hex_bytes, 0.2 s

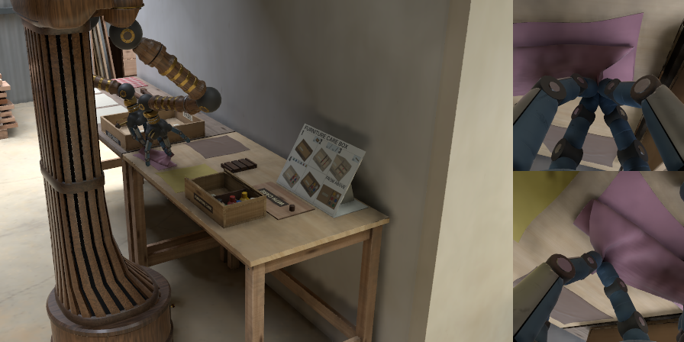R -424 1130 2929, 29 94 19, -54 0 84, 0, tips 0 -8 180, 116 0 177, 0 11 181, -116 0 177. L -544 1132 3054, 32 95 -3, -93 32 18, 1, tips 0 12 179, 13 -1 179, 1 -8 182, -10 1 181. Base. Camera 2045, 0 39 92, 100 -1 0

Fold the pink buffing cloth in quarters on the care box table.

72380876280987B7FDFFF80080080080080080080080080080080080077D7427657F48117FAFFF800800800800800800800800800800800800800800800
